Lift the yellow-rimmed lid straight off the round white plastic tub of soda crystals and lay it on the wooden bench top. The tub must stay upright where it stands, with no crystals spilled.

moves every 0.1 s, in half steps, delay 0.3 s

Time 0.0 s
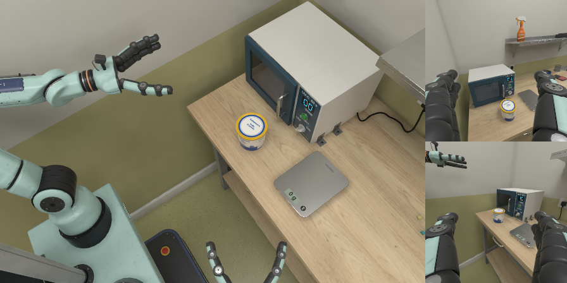C561 R499726291503507600600505496152t500408677i515590678m485590678e452645214 L445677408596507526526501403152t500592677i515409678m485409678e298651358

hold
R503504513500502500500t500504500i500497500m500497500 L509508506495500503500t500496500i500504500m500504500
R509510531498504500500t500507500i500493500m500493500 L522520518490498508500t500496501i500503501m500503501
R517520556496506501500 L537534532482496512500t500485505i500512504m500512504
R520528577496510501500t500504500 L548548539477492517500t500499500i500502500m500502500
R518534591496512499500t500503500i500496500m500496500 L556556539474492522500t500495501i500504501m500504501
R517536597494512500500 L560560538473492524500t500485503i500511503m500511503
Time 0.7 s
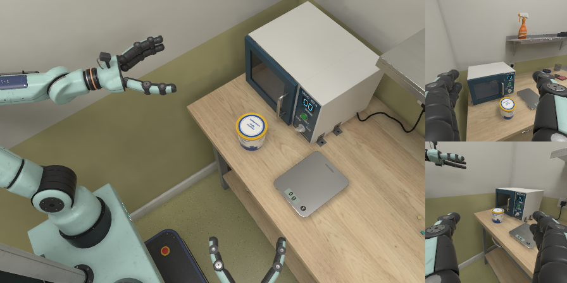C561 R501727296505508600600505494148t500414677i515585679m485585679e453645214 L448680411596512527527497404152t500588677i515413679m485413679e301650360

R512538600492514500500t500501501 L560562532475490525500t500502499i500498499m500498499
R509540601492514500500t500513503i500490502m500490502 L557566527475488527500t500494501i500505501m500505501
R504542598494514500500t500501499i500500499m500500499 L557564521476488529500t500512496i500492497m500492497
R502542599494514500500t500507501i500494501m500494501 L558564517478488529500
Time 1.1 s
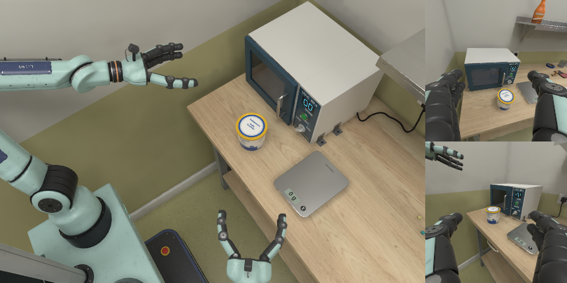C561 R505736318514512598599505486140t500417677i515580679m485580679e466650219 L462695420590535528536482408130t500575681i515422682m485422682e321643370

R497544600492514500500t500494498i500505499m500505499 L555566510480488530500
R493546599492514500500i500504499m500504499 L553566503482486530500
R492546597494514499500 L552566499484486531500i500499499m500499499
R490548596494514499500 L553566493486486531500e617498495
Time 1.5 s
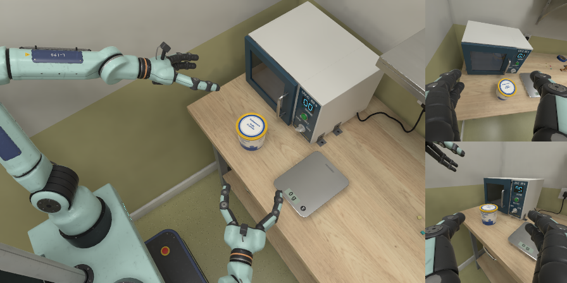C561 R505744337521515597597505478129t500423678i515575679m485575679e476655227 L473708423579555527546475415147t500585678i515416679m485416679e337639374

R486552596492514500500 L556568481490484532500e624502482
R484552595492514500500 L561570470494482533500
R485554593494514500500e523548613 L560574466496482532500
R485554591494514500500e515552611 L564574460499484529500
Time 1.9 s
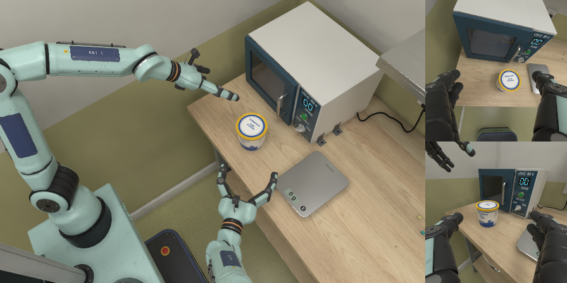C561 R503756361531520593595503468139t500419677i515580678m485580678e491665252 L485725421558577526562479425150t500587677i515415678m485415678e367638375

R487556583494512500500 L561572456502486525500
R491556576494512499500 L555568454503488519500
R496552563496510499500 L545560460505492514500e583534467
R501542546496508499500 L535548468504496509500
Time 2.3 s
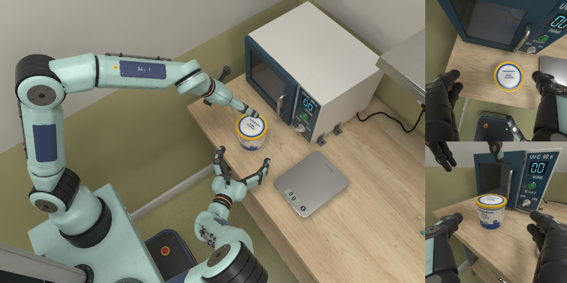C561 R500766378538523589592502460139t500418677i515580678m485580678e494674270 L497739415539587530573490433150t500587677i515415678m485415678e389642370

R504528526 L521530481503498505500
L509512490
R500500500500502502500
hold
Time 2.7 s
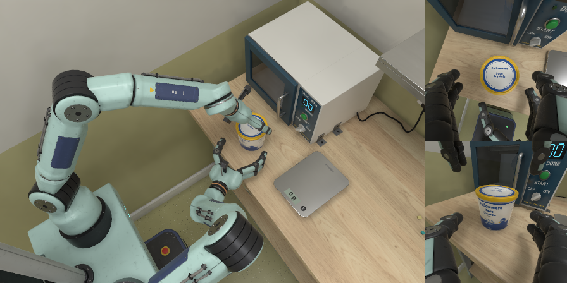C561 R499777390544526586589500455139t500418677i515580678m485580678e493683288 L506751407528590534577500437150t500587677i515415678m485415678e408649363

R500500500
R506504508t500505500i500496500m500496500 L503510503t500496500i500504500m500504500
R515510522t500508500i500493500m500493500 L507526506t500493500i500507500m500507500
R522514536t500510500i500490500m500490500e507524514 L510540509t500490500i500509500m500509500
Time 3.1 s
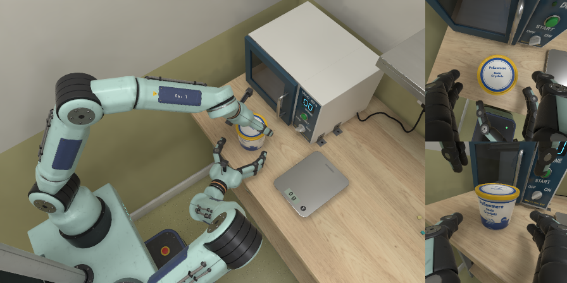C561 R499777390545526586589500454139t500418677i515580678m485580678e493684289 L506752406528590534577500437150t500587677i515415678m485415678e410650362

R526516544t500509500i500489500m500489500e506528516 L510550509t500490500i500510500m500510500
R526516544i500489500m500489500e503528519 L507546506t500492500i500510500m500510500
R524514545t500505500i500489500m500489500e503526519 L503538503t500494500i500511500m500511500
R521512540t500505500i500489500m500489500e502522517 L501524502t500495500i500511500m500511500
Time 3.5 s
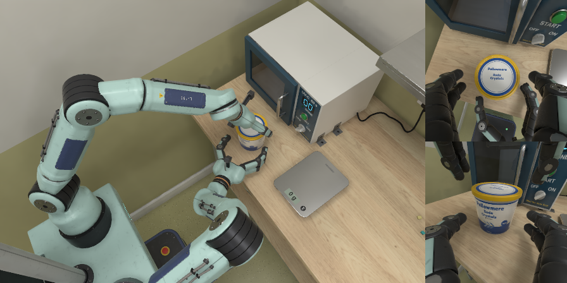C561 R503779396545526586589500454121t500428677i515572678m485572678e494687291 L508758408528590534578500437133t500578677i515423678m485423678e413653362

R517510529t500507499i500489500m500489500e501518513 L500512500t500494500i500510500m500510500
R510506517t500508500i500495500m500495500e500512508 Lt500493499i500499500m500500499
Rt500498500i500501500m500495500e501506502 Lt500501500i500503500m500502500
Rt500501500i500496500 Lt500493502i500510501m500509501
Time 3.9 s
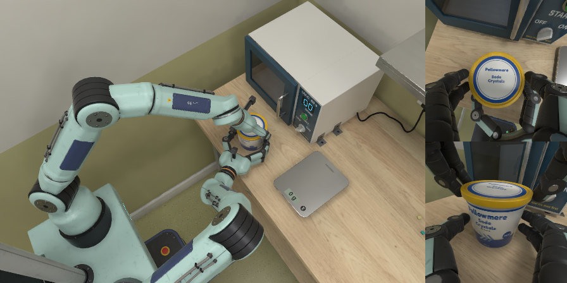C561 R508783405545526586589500454101t500434677i515558678m485558678e494693295 L508766409528590534577500437112t500570677i515435678m485436678e417656363

Rt500510501i500489500m500491500 Lt500485502i500518501m500517501
R500500502t500520500i500483499m500486499 Lt500482501i500518500m500516500
Rt500521500i500483499m500485499 Lt500478500i500520500m500519500
Rt500523499i500480499m500481499
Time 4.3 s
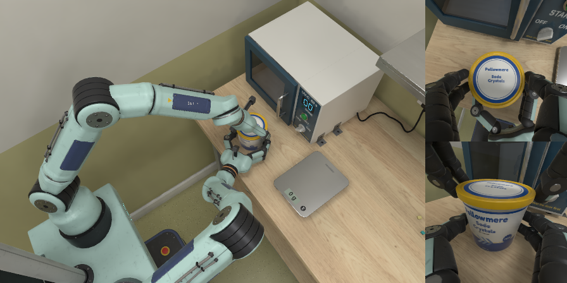C561 R509783406545526586589500454098t500435677i515557678m485555678e495694296 L508766409528590534577500437110t500569677i515436678m485437678e417656363

hold
Ri500480499
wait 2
L500494498
L500490498
L500482498
L500470498500500500500
L499464498
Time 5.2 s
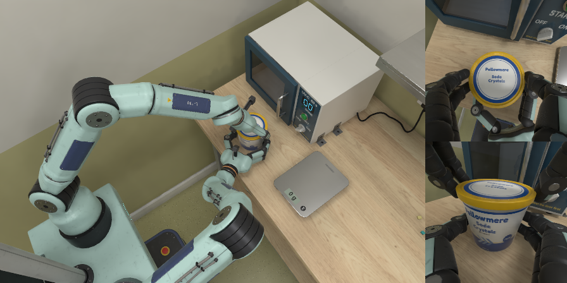C561 R509783406545526585589500453095t500437677i515556678m485553678e494694296 L508765409528590534578500437108t500568677i515437678m485438678e417656363

L500464500
L500464500
L498470500
L500482500
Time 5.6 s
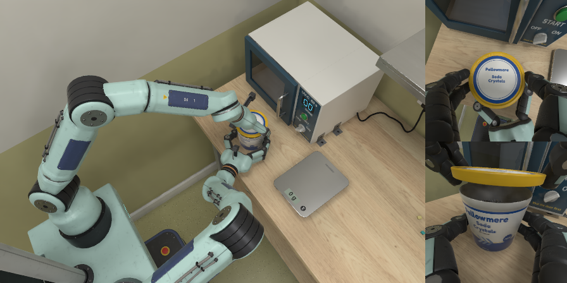C561 R509783407545526586589500454095t500437677i515556678m485553678e495694296 L508759408528590534578500437108t500568677i515437678m485439678e415654362

hold
hold
hold
hold
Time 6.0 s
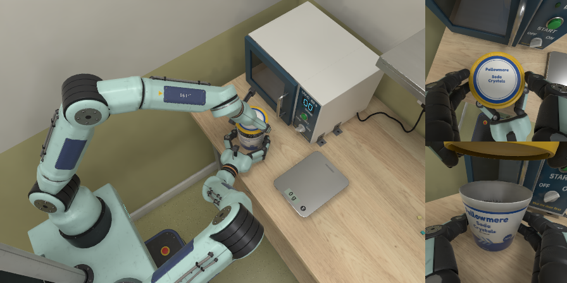C561 R509783407545526586589500454095t500437677i515556678m485553678e494694296 L509754408528590534578500437108t500568677i515437678m485439678e412652362

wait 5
Rt500523499 L497500503
R500498500500498500500t500518500i500485500m500486500 L490498522498496501500
Rt500501502i500502502m500503502 L480494546495494503500
Rt500488501i500516501m500518501 L470494569495490505500
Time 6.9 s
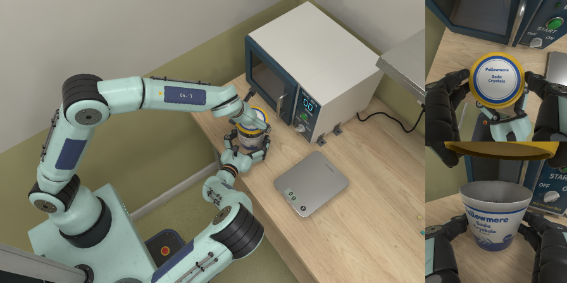C561 R509783407545526586589500454095t500437677i515556678m485553678e494694296 L508754408528590534578500437108t500568677i515437678m485439678e412653363

Rt500483500i500520500m500522500 L465494582492488506500
Rt500482498i500521498m500523498 L460498593492488508500
R500500498i500512498m500513498 L458504599492488508500
R493498488t500495499i500505499m500505499 L456518598492486506500
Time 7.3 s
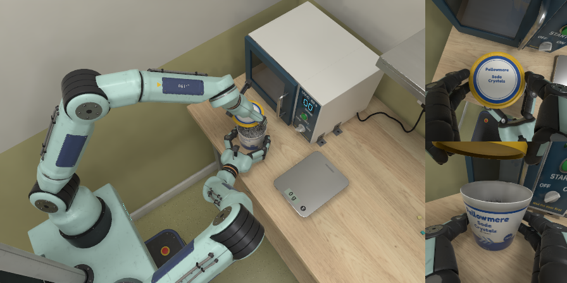C561 R509783407544526586589500455102t500435678i515560680m485559680e495694296 L504753417524591533580500440108t500569677i515437678m485439678e411653367

R487492472 L460532593492486506500
R476486455t500501500 L469558575492486508500
R470482441 L478582552492486508500e527550548
R464478431 L489596528492488506500e530550537
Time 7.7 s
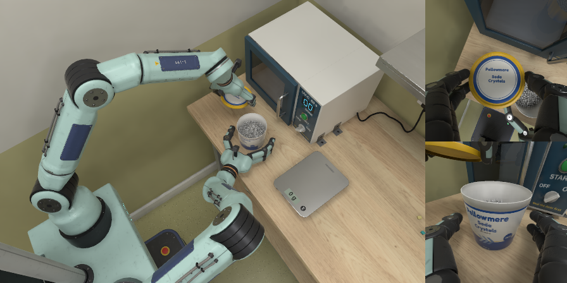C561 R508783406544526586589500455140t500418676i515580678m485580678e495693295 L495755438516594529586501448108t500569677i515437678m485439678e410657378

R459474426 L495594513495490505500
R461470428e495464464 L498580501
R466470438 L500564498
R476472457 L500546498
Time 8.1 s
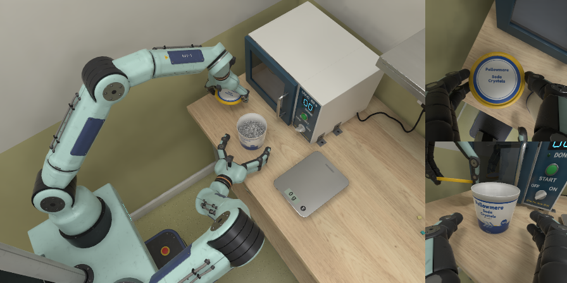C561 R502779393544526586589500454139t500418676i515580678m485580678e494686290 L489771449508597523590503457108t500569677i515437678m485439678e416667388

R486474476 L500530500
R495484488 L498514500
hold
L500500500
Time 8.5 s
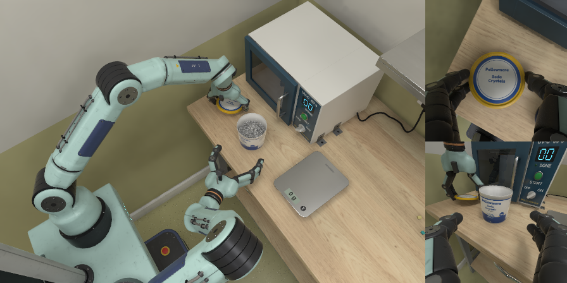C561 R495773380544526586589500455139t500418676i515580678m485580678e492679283 L489786450506597523591504459108t500569677i515437678m485439678e421674390

hold
L500500500498500500500t500484501i500515500m500513500
L500498500t500495500i500505500m500504500
Lt500501500i500499500m500499500
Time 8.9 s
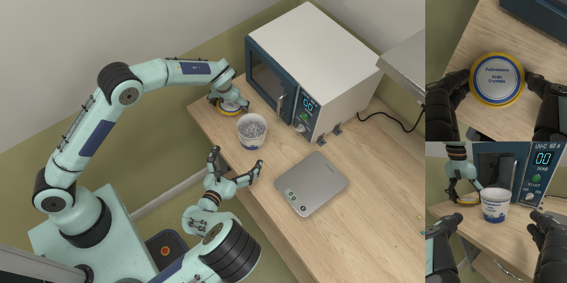C561 R495771378544526586589500455139t500418676i515580678m485580678e492677282 L489788450507597523591503459108t500569677i515437678m485439678e421675390

L500498500
Li500499500m500499500
Lt500500501i500499500
L500496500t500502500i500497500m500497500
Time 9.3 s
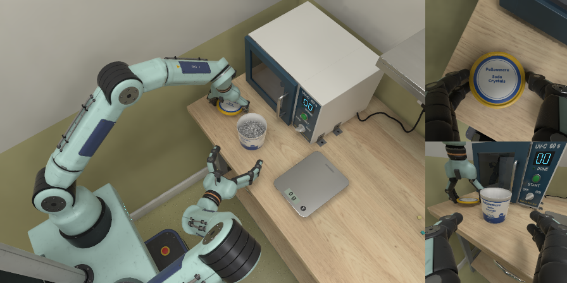C561 R495771379544526586589500455139t500418676i515580678m485580678e492677282 L489787450507597522591503459112t500571677i515436678m485437678e421675391

L500482500t500505500i500493500m500491500
L500464500t500507499i500490500m500488500
L499440498502500499500i500491500m500490500
L498422493505500497500
L495408488514500493500t500501500
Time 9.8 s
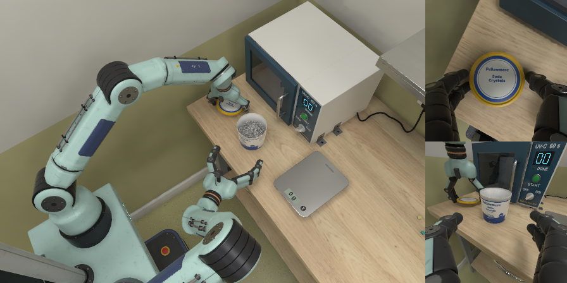C561 R495771379544526586589500455139t500418676i515580678m485580678e492677282 L489785450507597522591503459121t500574677i515431678m485431678e420673390

L492406483521500489500
L491408479522500485500
L489418479522500487500
L490438483517500492500t500499500e463458460
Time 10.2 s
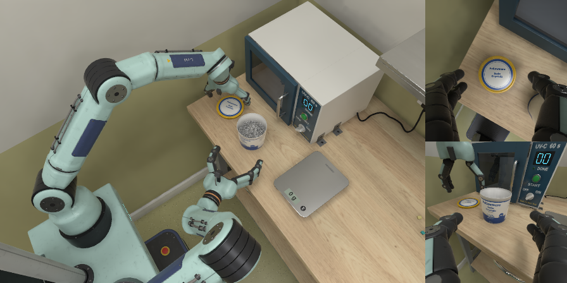C561 R495771379544526586589500455139t500418676i515580678m485580678e492677282 L489770449510596527591502459132t500579676i515424678m485424678e415665385

L493458486512500495500
L498478493
hold
hold
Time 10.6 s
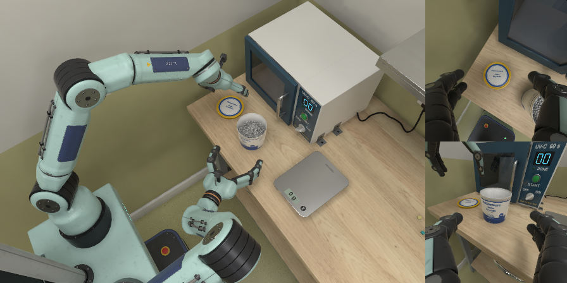C561 R495771378544526586589500455139t500418676i515580678m485580678e492677282 L487753445519589541591500459132t500579677i515424678m485424678e406652374

hold
hold
hold
hold
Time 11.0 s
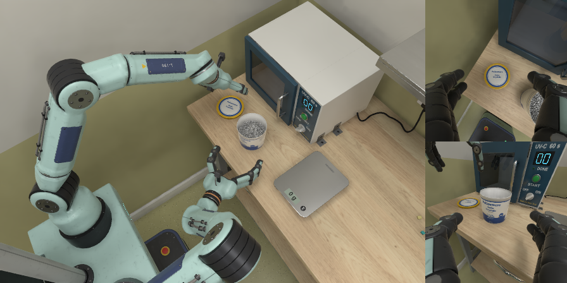C561 R495771379544526586589500455139t500418676i515580678m485580678e492677282 L487750444520588543591500459132t500578677i515424678m485424678e404650372

hold
hold
hold
hold
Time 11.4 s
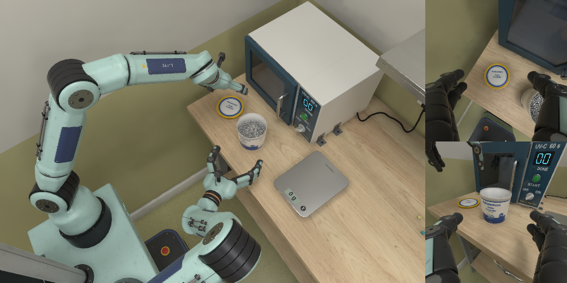C561 R495771379544526586589500455139t500418676i515580678m485580678e492677282 L487750444520588543591500459132t500578677i515424678m485424678e404650372

hold
hold
hold
hold
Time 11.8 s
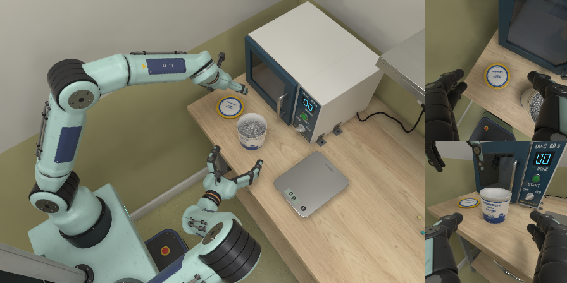C561 R495771379544526586589500455139t500418676i515580678m485580678e492677282 L486750444520588543591500459132t500578677i515424678m485424678e404650372

done
